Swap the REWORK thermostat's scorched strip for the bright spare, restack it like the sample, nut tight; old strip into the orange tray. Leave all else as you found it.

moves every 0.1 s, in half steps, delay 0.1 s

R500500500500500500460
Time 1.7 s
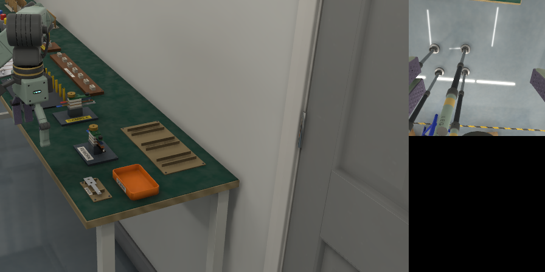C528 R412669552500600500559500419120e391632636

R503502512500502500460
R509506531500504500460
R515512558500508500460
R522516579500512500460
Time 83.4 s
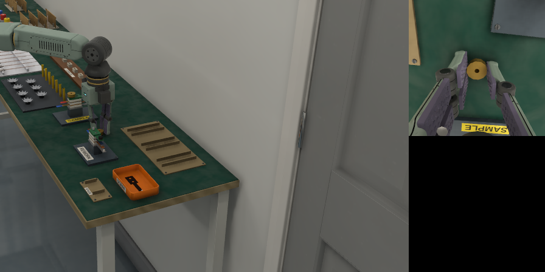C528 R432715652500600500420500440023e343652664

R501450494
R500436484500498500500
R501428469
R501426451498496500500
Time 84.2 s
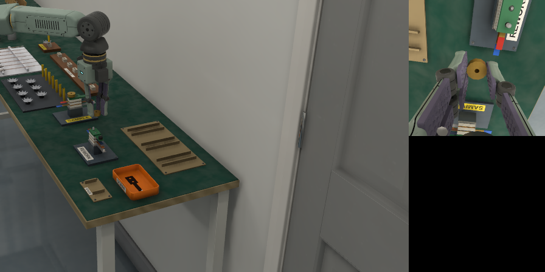C528 R433691634500600501423500436023e347638659

R500506445498496500500
R501518469
R501518487498498500500
hold
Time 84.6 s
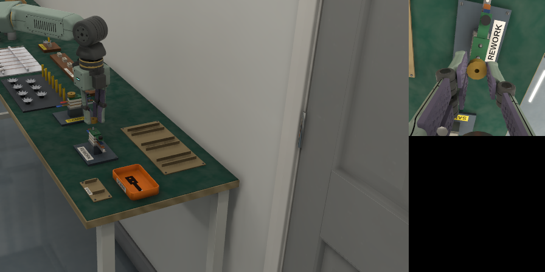C528 R433692624500600500425500434023e349637658

hold
hold
R500502500
R500504500
R500504500
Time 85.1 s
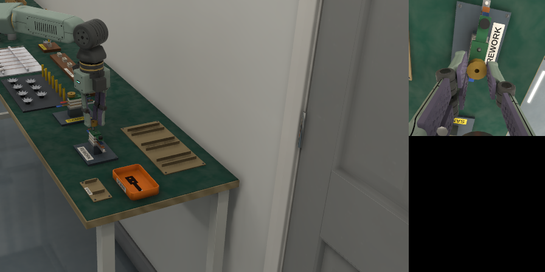C528 R433693624500600500425500434023e350637658

R500504500
R500504500
R500506500
R500506500
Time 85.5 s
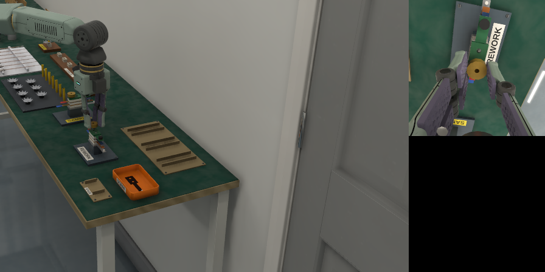C528 R433695624500600500425500434023e350638659

R500506500
R500506500
R500506500
R500504500
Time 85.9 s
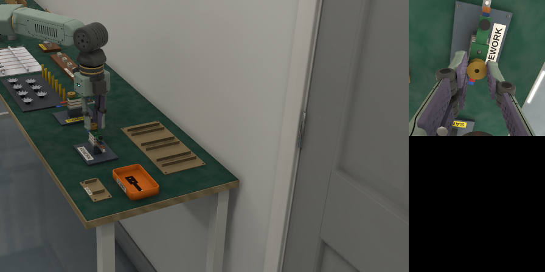C528 R433696624500600500425500434023e350638659

R500500500
hold
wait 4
R500500500500548500500
R500500500500596500500
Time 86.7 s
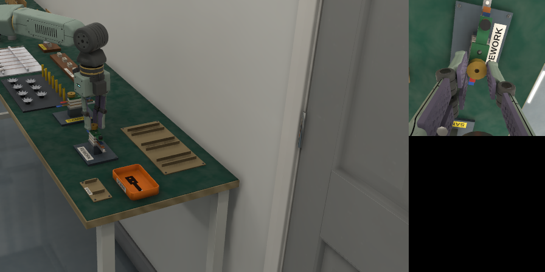C528 R433696624500600500425500434023e350638659

R500500500500616500500
R500500500500618498500
R500500500500618500500e511548514
R500500500500620500500
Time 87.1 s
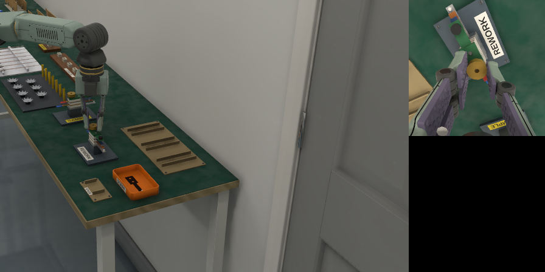C528 R433696624500600500400500504023e351646662

R500500500500620500500e501512504
R500500500500622500500
R500500502500618500500e496498501
R500500502500618500500e498500500
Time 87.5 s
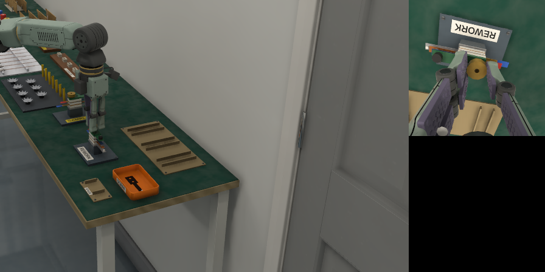C528 R433696624500600500448500585023e353651663

R500500502500620500500e498498500
R500500502500620500500e498500500
R500500502500620500500e502502500
R500500502500620500500e498496498
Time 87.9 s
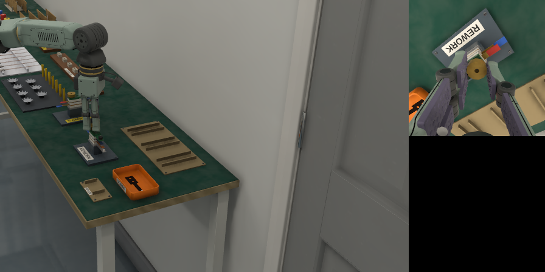C528 R433696624500600500532500595023e353652663

R500500502500618500500
R500500502500622500500e500494498
R500500502500622500500e500498500
R500500500500618500500e500492498
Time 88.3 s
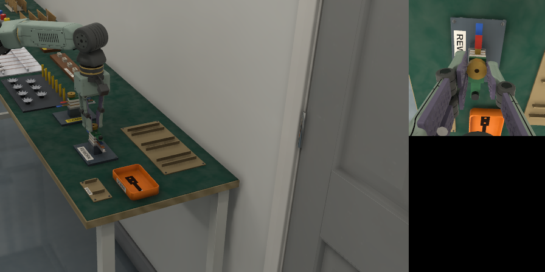C528 R433696624500600500589500546023e353652663

R500500500500618500500e500498500
R500500500500618500500e500506502
R500500500500620500500e500498500
R500500500500620500500
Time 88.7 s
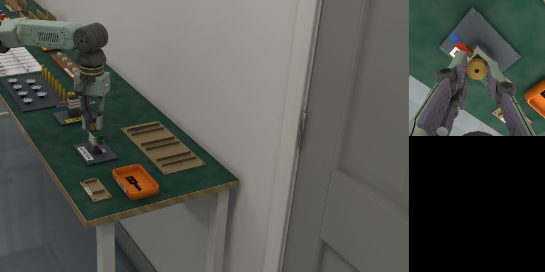C528 R433696624500600500588500452023e353651663

R500500500500618500500e500494498
R500500500500618500500e496500501
R500500500500618498500
R500500500500612500500
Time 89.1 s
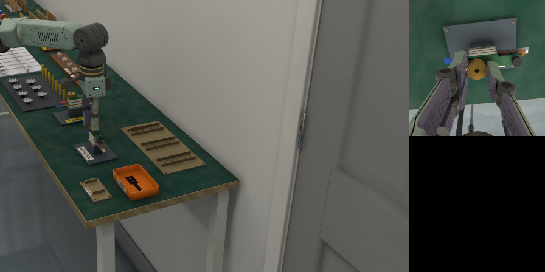C528 R433696624500600500531500405023e353651663

R500500500500572500500
R500500500500526500500
hold
hold
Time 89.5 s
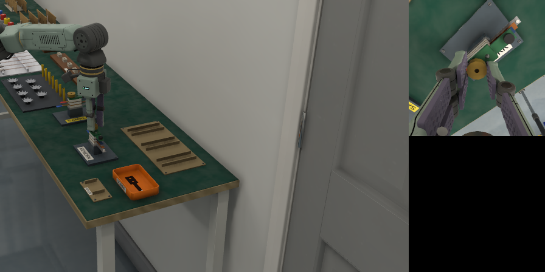C528 R433696624500600500478500402023e355656664

R500500500500452500510
R500500500500404500500
R500500500500380500500e488456490
R500500500500382500500
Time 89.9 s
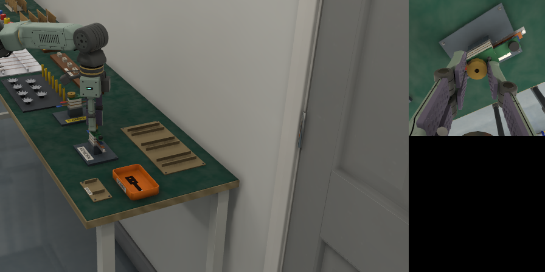C528 R433696624500600500522500402032e353651663

R500500500500380500500
R500500500500380500500
R500500500500380498500e490472492
R500500502500382498500e495490497
